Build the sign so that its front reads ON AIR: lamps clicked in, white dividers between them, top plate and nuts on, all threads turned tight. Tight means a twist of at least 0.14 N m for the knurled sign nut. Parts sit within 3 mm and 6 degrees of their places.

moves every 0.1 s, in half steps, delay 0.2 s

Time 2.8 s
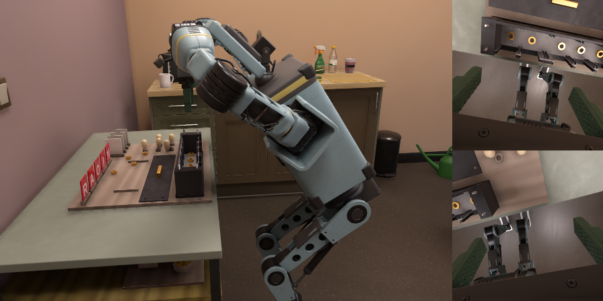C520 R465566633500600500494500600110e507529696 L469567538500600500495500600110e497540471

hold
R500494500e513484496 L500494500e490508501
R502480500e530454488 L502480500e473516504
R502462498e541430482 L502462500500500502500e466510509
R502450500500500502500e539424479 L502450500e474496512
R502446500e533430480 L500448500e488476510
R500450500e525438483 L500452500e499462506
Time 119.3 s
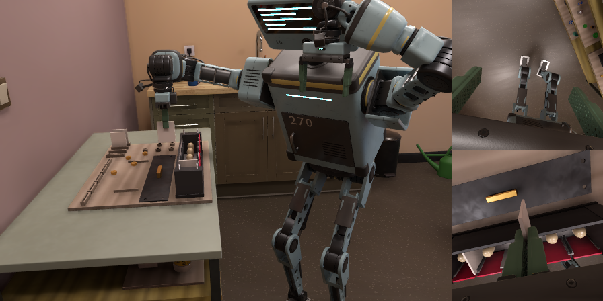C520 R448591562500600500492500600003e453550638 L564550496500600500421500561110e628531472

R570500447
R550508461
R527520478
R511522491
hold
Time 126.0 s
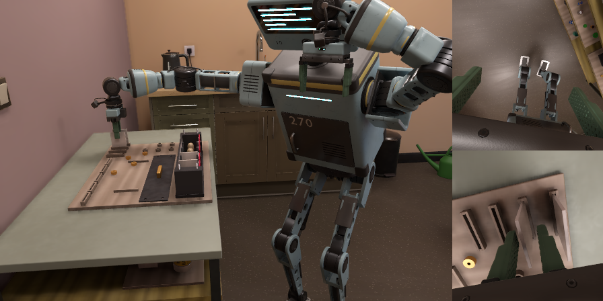C520 R379619624500600499491501600025e453562647 L564550496500600500421500561110e628531472

hold
R500500500
hold
R500496500
R500480500
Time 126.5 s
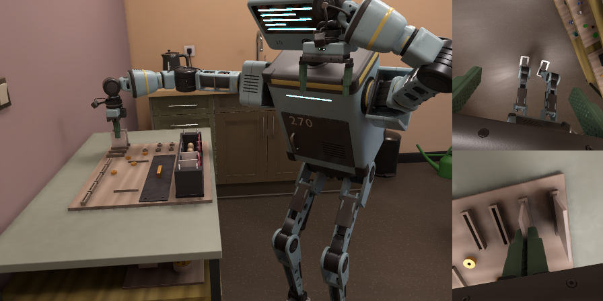C520 R379619624500600499491501600003e453562647 L564550496500600500421500561110e628531472

R504464499
R522448485
R547444470
R569454453
R582468445
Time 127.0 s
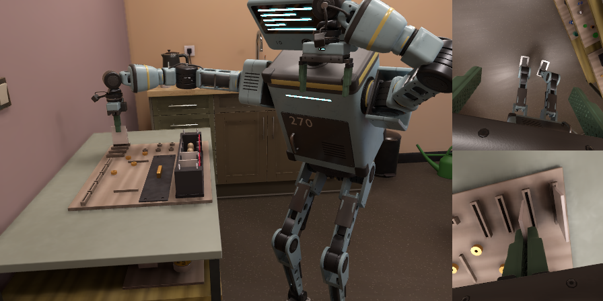C520 R384608620500600499491501600003e455559652 L564550496500600500421500561110e628531472

R589474442
R589476440
R589476440
R591476440
R591476440
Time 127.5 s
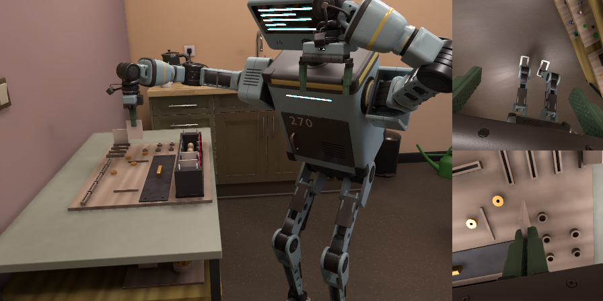C520 R408600605499600500491500600003e459560662 L564550496500600500421500561110e628531472

R592476438e495496493
R592476438e492496485
R589478440
R590478438
R592482438
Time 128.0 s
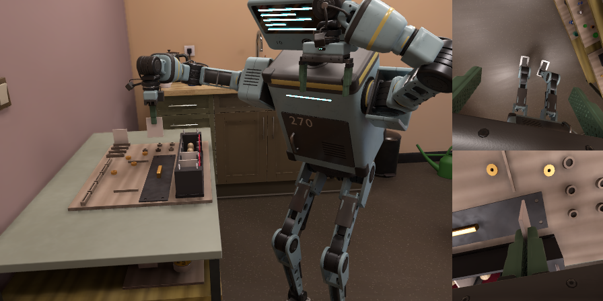C520 R432594589500600500491500600003e459559660 L564550496500600500421500561110e628531472

R592488438
R591494440
R582498445e487484452
R571502452
R547514466
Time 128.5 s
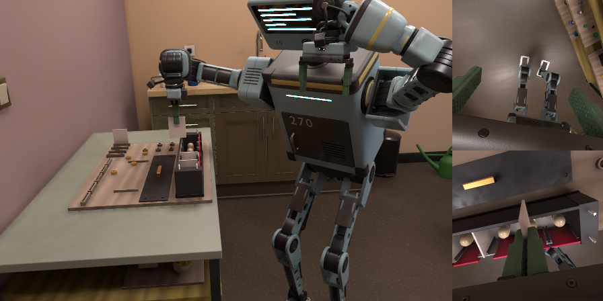C520 R456591574500600500491500600003e455553650 L564550496500600500421500561110e628531472

R525522483
R507518495
R500506500500502500500
R500500500
hold
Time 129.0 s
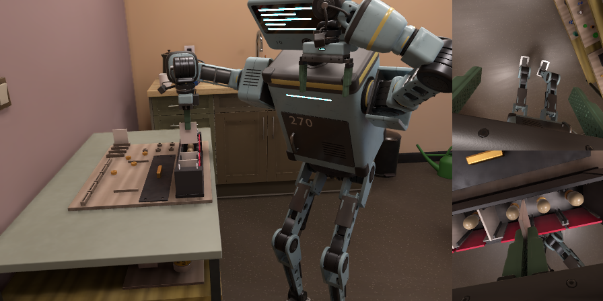C520 R463594569500600500491500600003e454552645 L564550496500600500421500561110e628531472

hold
R500502500500498500500
R500504500
R500512500
R500518500
R500520500
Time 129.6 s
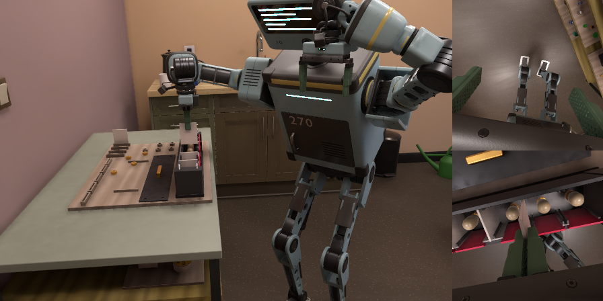C520 R463595569500600500491500600003e454552645 L564550496500600500421500561110e628531472

R500522502
R500530500
R500538500
R500544500
R500548500
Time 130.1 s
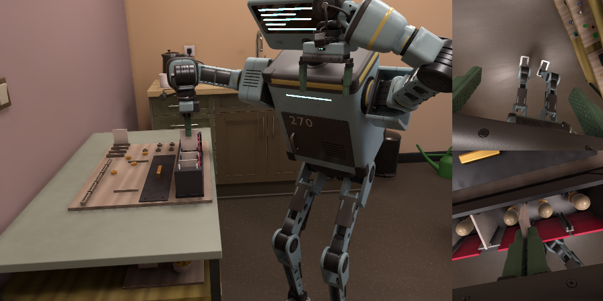C520 R463603569500600500491500600003e454554646 L564550496500600500421500561110e628531472

R500546500
R500540500
R500532500e498514500
R500522500e498514500
R500510500
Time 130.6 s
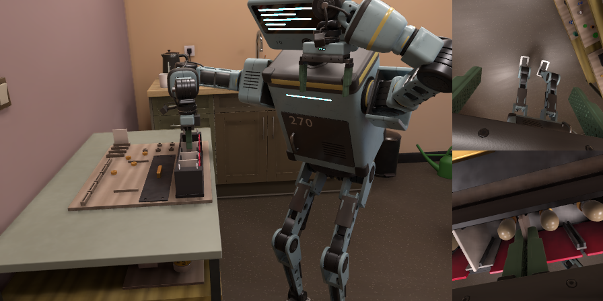C520 R463614569500600500491500600003e454558646 L564550496500600500421500561110e628531472

hold
R500502500
hold
R500502500500500500510
R500502500500500500509
hold
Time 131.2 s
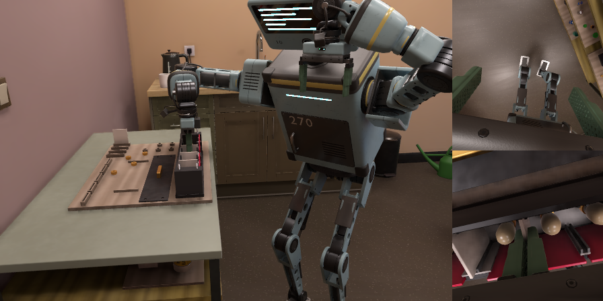C520 R463616569500600500491500600004e454558646 L564550496500600500421500561110e628531472

hold
R500496500
R500482500
R498464502
R489444509
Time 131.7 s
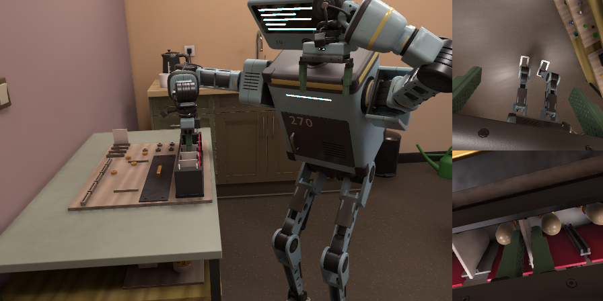C520 R463614569500600500491500600012e454558646 L564550496500600500421500561110e628531472

R475436519500500500512
R452456538
R429486557
R418502565
R416502567
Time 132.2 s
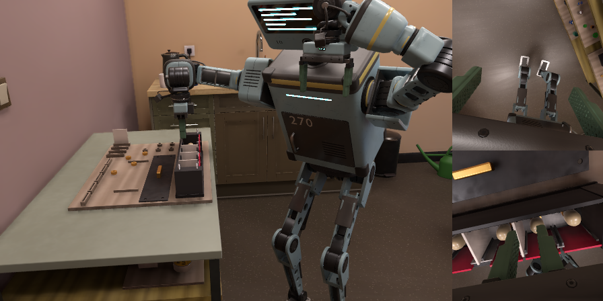C520 R453603577500600500491500600024e456557654 L564550496500600500421500561110e628531472

R418504567
R418504565
R418504563
R418504565
R416504567
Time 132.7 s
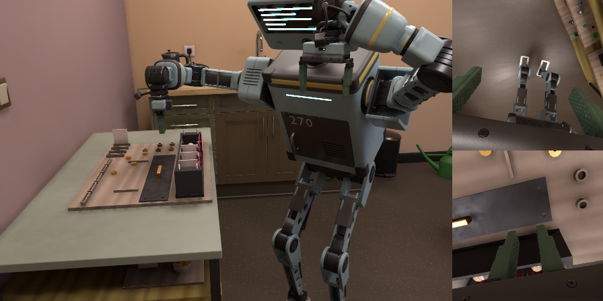C520 R430604595501600499491501600024e461562665 L564550496500600500421500561110e628531472

R416504565
R418504563
R418504563
R418504563
R416504563e489496480
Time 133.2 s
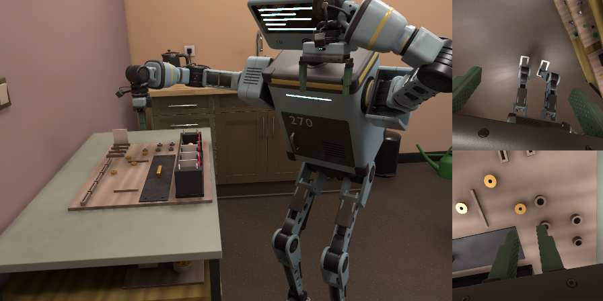C520 R408605613501600499491501600024e462563667 L564550496500600500421500561110e628531472

R416504565e484496469 Le498502500
R418506563
R425504556
R435504547
R451512535
